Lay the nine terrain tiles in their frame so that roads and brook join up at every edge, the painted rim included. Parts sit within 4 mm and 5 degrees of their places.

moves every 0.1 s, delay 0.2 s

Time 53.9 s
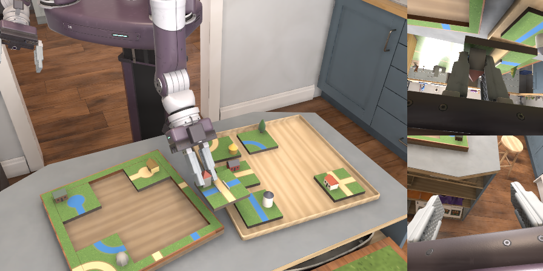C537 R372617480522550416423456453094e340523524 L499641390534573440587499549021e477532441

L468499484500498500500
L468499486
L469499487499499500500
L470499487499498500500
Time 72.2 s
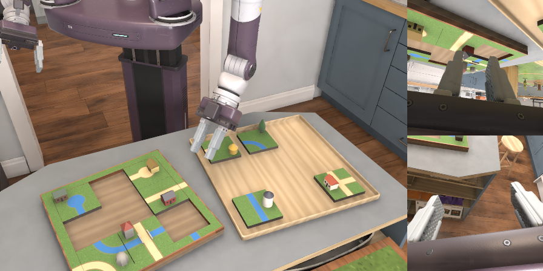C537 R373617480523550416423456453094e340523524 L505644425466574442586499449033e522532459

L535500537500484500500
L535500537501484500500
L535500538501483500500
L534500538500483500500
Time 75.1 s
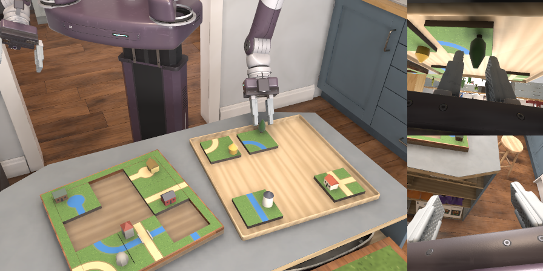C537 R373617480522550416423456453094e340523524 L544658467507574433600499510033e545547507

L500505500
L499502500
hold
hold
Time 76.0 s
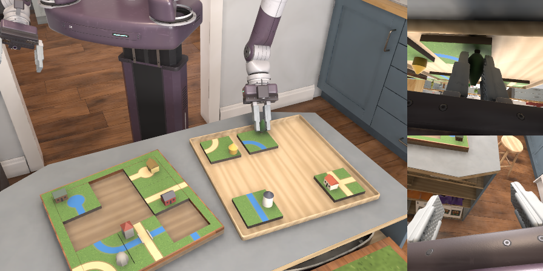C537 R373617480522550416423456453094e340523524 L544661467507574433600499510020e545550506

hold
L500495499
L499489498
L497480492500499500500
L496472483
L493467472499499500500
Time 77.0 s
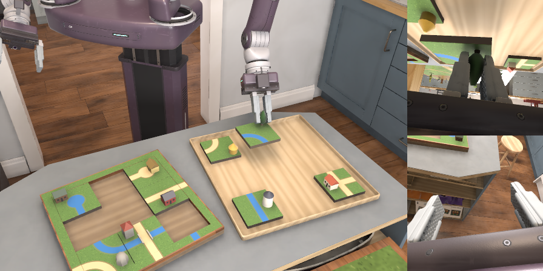C537 R373617480522550416423456453094e340523524 L540643451510575434599499514020e536531488

L482496457499498500500
L479499458499498500500
L477499459500498500500
L475499462500497500500
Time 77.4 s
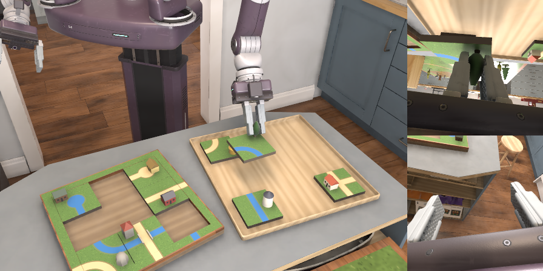C537 R373617480522550416423456453094e340523524 L532641431512574434598500518020e525529470

L473499464499497500500
L473499467499498500500
L472500469500498500500
L471500472500497500500
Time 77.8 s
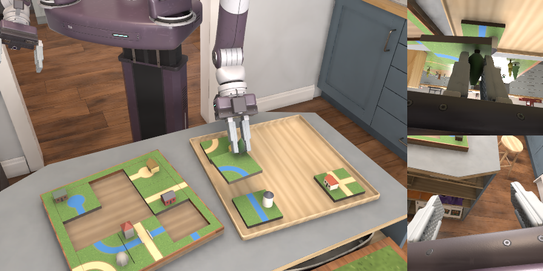C537 R373617480522550416423456453094e340523524 L519641413515574435597500523020e510529456

L471499475499497500500
L471498477499498500500
L472499479500498500500
L473501482500498500500
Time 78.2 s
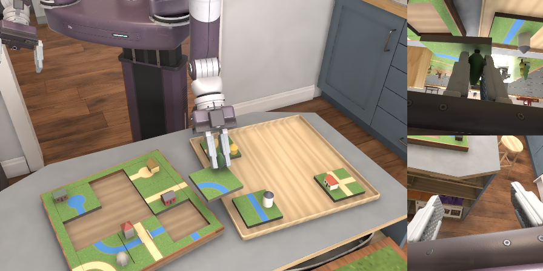C537 R372617480522550416423456453094e340523524 L508641402518574435596500527020e495530448

L474503484500498500500
L478507486499498500500
L481511489500498501500
L486513492
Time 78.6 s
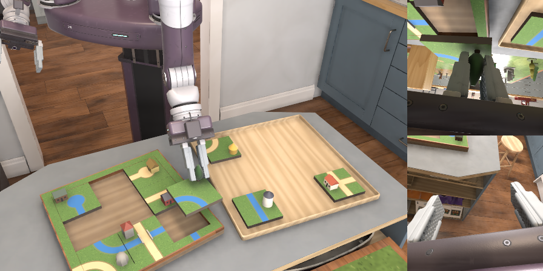C537 R372617480522550416423456453094e340523524 L496643395521574436595499530020e483532443

L491513494499499500500
L495509497
L498504500
hold
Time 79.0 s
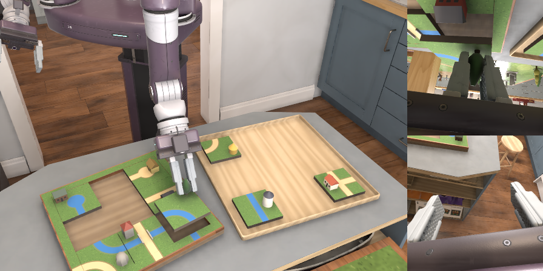C537 R372617480522550416423456453094e340523524 L492649391522574436595500532020e479538440

hold
hold
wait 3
L501499502
hold
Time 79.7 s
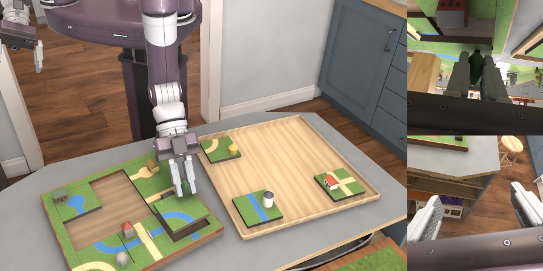C537 R372617480523550416423456453094e340523524 L492649391522574436595500532020e479538440

L501499501
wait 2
L500503501
L500506501
L501508501500500500500
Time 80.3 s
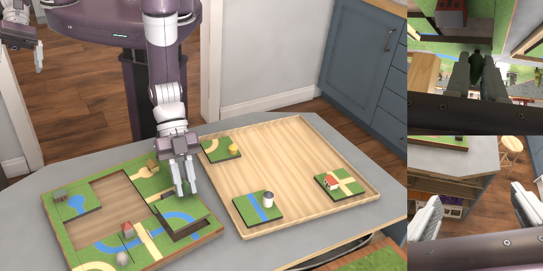C537 R372617480523550416423456453094e340523524 L492650391522574436595500532020e479539440

L501509501
L500507501
L500506501
L500505501
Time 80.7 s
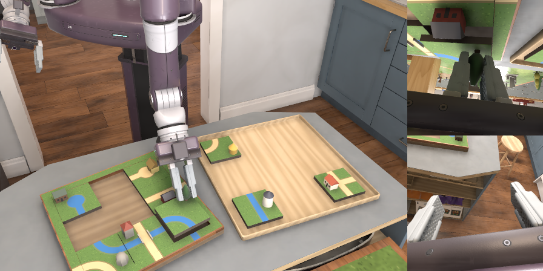C537 R372617480523550416423456453094e340523524 L492654391522574436595500532020e479543438

L500504501
L500504501
L501504501
L502503501
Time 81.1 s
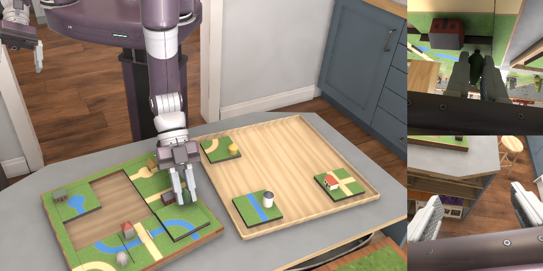C537 R372617480523550416423456453094e340523524 L492657391522574436595500532020e479545438

L502503501
L501502501
hold
hold
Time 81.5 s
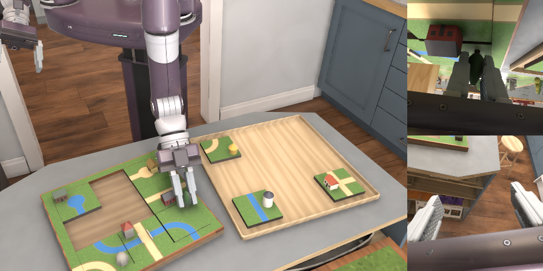C537 R372617480523550416423456453094e340523524 L492658391521574436595500532020e479547437

L501499501500500500510
L501499501500500500508
hold
hold
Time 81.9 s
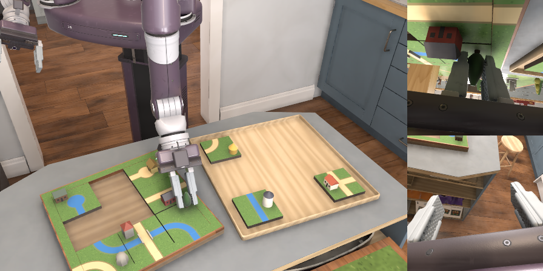C537 R372617480523550416423456453094e340523524 L492658391521574436595500532029e479547437

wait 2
L500495501
L500490501
L501483501
L501477501
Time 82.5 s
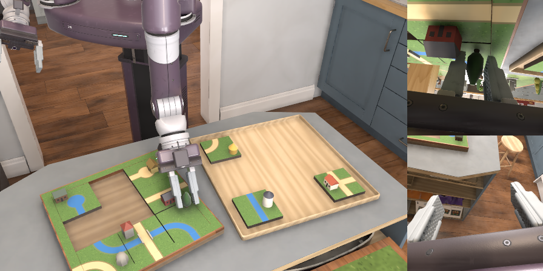C537 R372617480523550416423456453094e340523524 L492657391522574436595500532028e479545438

L504476502
L509478503500500500507
L521484505
L533491508
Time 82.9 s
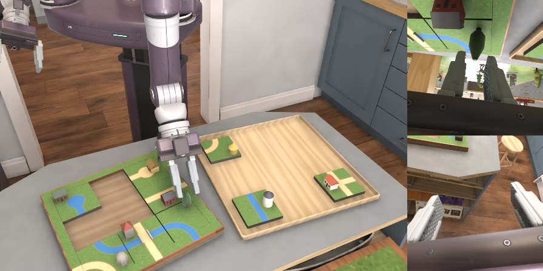C537 R372617480523550416423456453094e340523524 L494647392521574436595500532029e481536441

L543496510499499500500
L548499511
L550499512499499499500
L550499512499499499500
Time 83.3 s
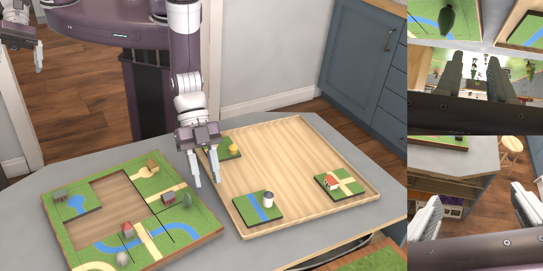C537 R372617480523550416423456453094e340523524 L512644396522573436595500532035e496534445

L550499512
L550499513499499500500
L550499513
L549498512499499499500
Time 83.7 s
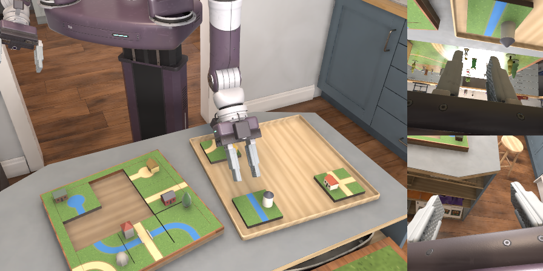C537 R373617480523550416423456453094e340523524 L531644401522573435595500533035e513535451

L549499512499498499500
L549499512
L549500511499499499500
L547503511
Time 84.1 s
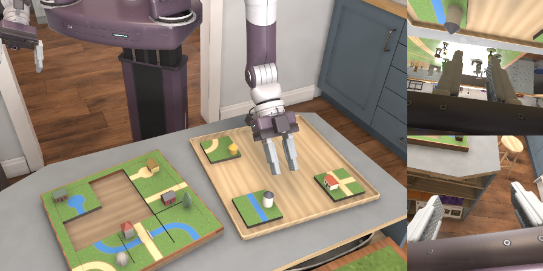C537 R373617480523550416423456453094e340523524 L554644406524571434594500534035e527537459

L543508510
L537512509499499500500
L527514507
L518513505500499499500
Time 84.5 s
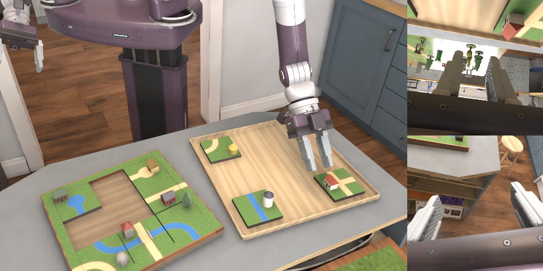C537 R373617480523550416423456453094e340523524 L574647411524571434594500534035e538544465

L510509503
L504505501
L500502500
hold
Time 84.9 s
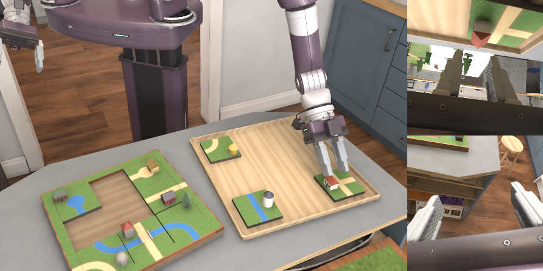C537 R373617480522550416423456453094e340523524 L582653413525571434594500535035e541550467

hold
hold
hold
hold
hold
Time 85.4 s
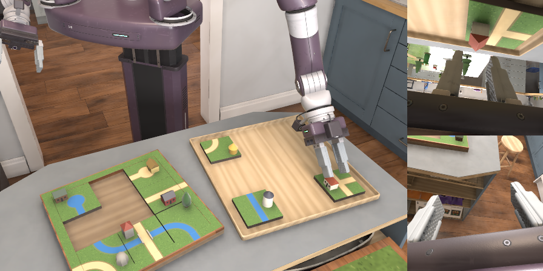C537 R373617480522550416423456453094e340523524 L582653413525571434594500535035e541550466

L498499501
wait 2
L499499500
hold
L499501500
L499506501
L500511501
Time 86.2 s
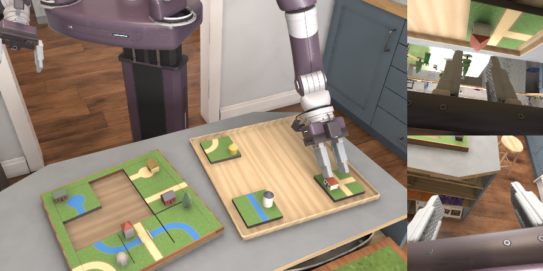C537 R373617480522550416423456453094e340523524 L581654412525571434594500535035e541550466

L500515500
L499514500
L499509501
L499504501
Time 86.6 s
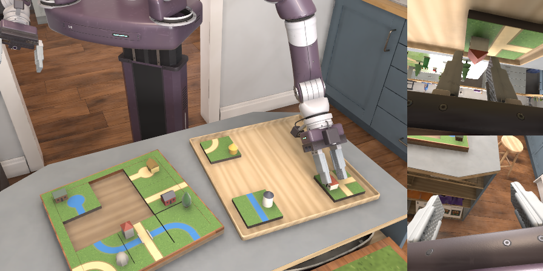C537 R373617480522550416423456453094e340523524 L581660412525571434594500535035e542556466

hold
hold
hold
L500499501500500500465
hold
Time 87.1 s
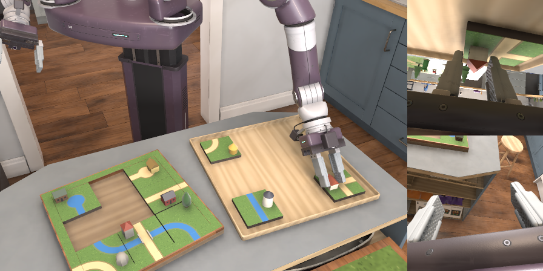C537 R373617480522550416423456453094e340523524 L581661412525571434594500535035e542557466

hold
hold
L499498500
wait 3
L499494501
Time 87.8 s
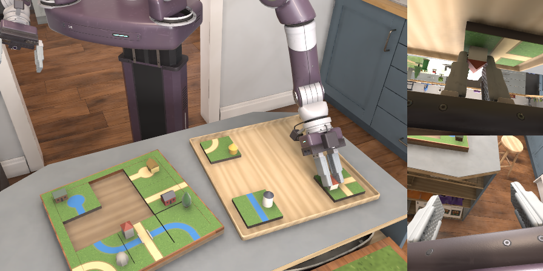C537 R373617480522550416423456453094e340523524 L581661412525571434594500535023e542557466

L497489500
L490480499
L482471497
L472466494499499500500
L462466492500498500500
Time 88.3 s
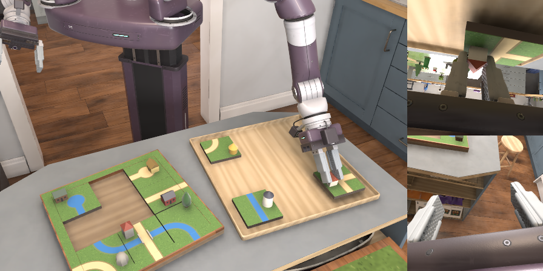C537 R373617480522550416423456453094e340523524 L579655412526571434593500536023e539548465

L458473492500498500500
L456482492
L456491491500499500500
L457497491500498500500
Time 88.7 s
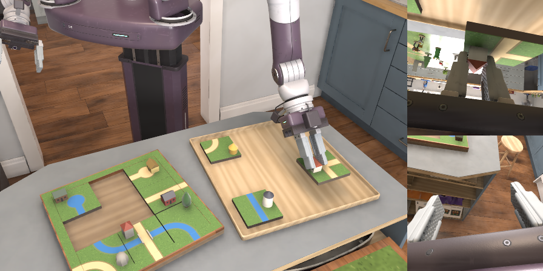C537 R373617480522550416423456453094e340523524 L560641408528570435592499539023e527535461

L456499492500498501500
L456499492500498501500
L457499492500498500500
L458499492
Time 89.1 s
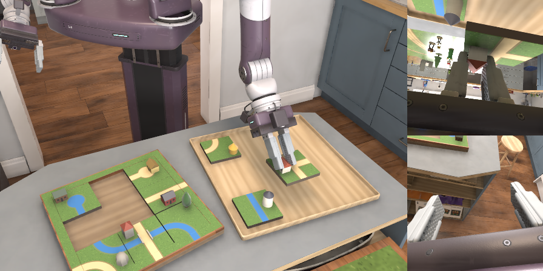C537 R373617480522550416423456453094e340523524 L543641404530571436591500542023e514533454

L457500492500499500500
L457500492500498500500
L457499492500498500500
L457499492500498500500
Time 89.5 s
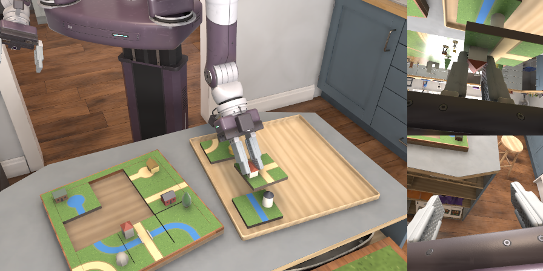C537 R373617480522550416423456453094e340523524 L524641400532571437590500545023e499532448

L458499492499498501500
L458499492
L458499492500499500500
L458499492500498500500
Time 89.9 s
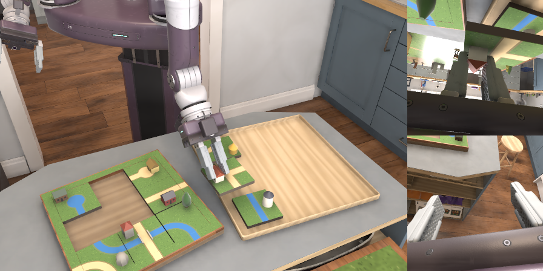C537 R372617480522550416423456453094e340523524 L505641396534570437588500548023e482532444

L458499492500498500500
L458500492500498500500
L458499491
L459499492500499501500
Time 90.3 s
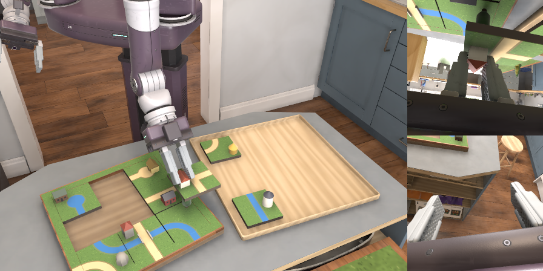C537 R372617480522550416423456453094e340523524 L486641392536570439586500551023e465533443

L459501493500498501500
L460503493500498500500
L463508493500498500500
L468512494
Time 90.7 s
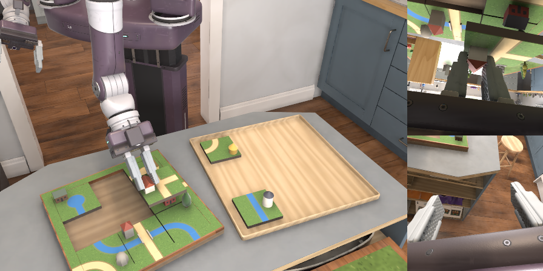C537 R372617480522550416423456453094e340523524 L467641388538570440585500553023e451535443

L477513495
L485513497500500501500
L492509499
L497505500
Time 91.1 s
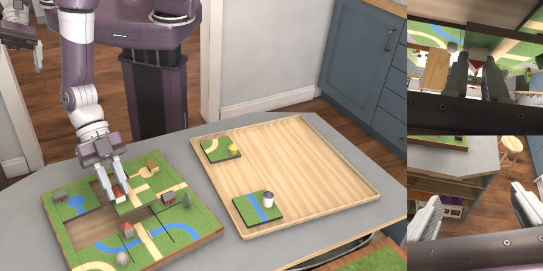C537 R372618480523550416423456453094e340523524 L454647385539571441584500555023e443543442

hold
hold
hold
hold
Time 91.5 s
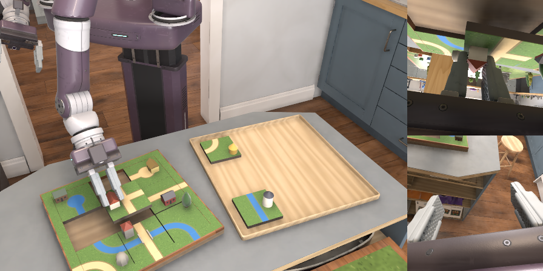C537 R372617480523550416423456453094e340523524 L452649385538571441584501555023e443544442

hold
L502499501
L503500501
hold
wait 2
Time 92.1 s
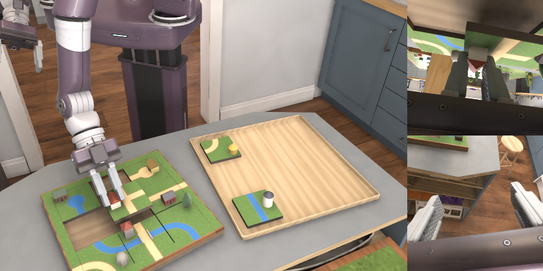C537 R372617480523550416423456453094e340523524 L453650385538571441584501555023e443544442

L500502500
L500506500
L501508501
L501508501
L501507501
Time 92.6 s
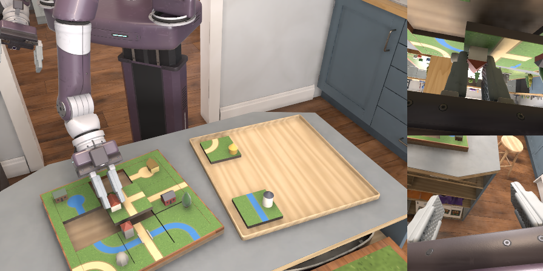C537 R372617480523550416423456453094e340523524 L453652385538571441584500555023e442547441

L501506501
L501505501
L501504501
L501504501
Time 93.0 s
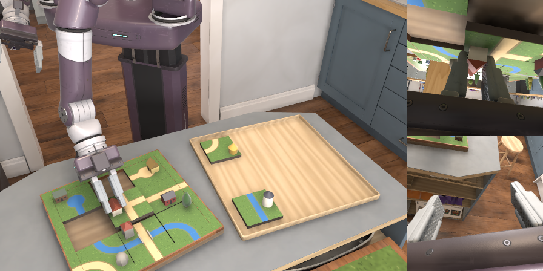C537 R372617480523550416423456453094e340523524 L453656385538571441584501555023e442550441

L501505501
L502504500
L503503500
hold
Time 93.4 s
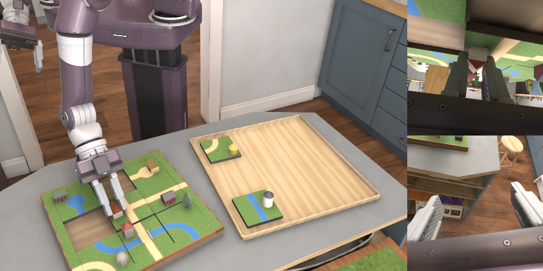C537 R372617480523550416423456453094e340523524 L453658385538571441584500555023e442552441

L502500501
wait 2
L501500501500500500510
L501500501500500500507
hold
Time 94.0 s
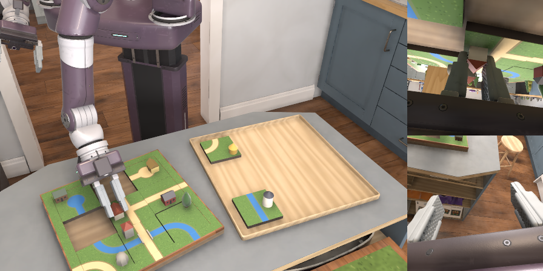C537 R372617480523550416423456453094e340523524 L454658385539571441583500555031e442552440

L501499500
hold
hold
hold
L501495501
